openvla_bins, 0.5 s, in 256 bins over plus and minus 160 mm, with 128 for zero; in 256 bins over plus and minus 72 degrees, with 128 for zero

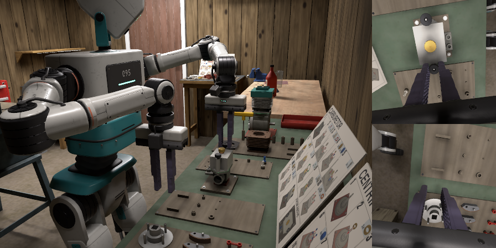R -58 167 811, 3 96 28, 93 7 -36, 29. L 133 66 1023, 3 96 28, -93 -8 36, 19. Base. Camera 480, -3 -96 -28

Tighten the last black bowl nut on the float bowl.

128 128 128 128 128 128 57 128 128 128 131 229 157 18 128 128 128
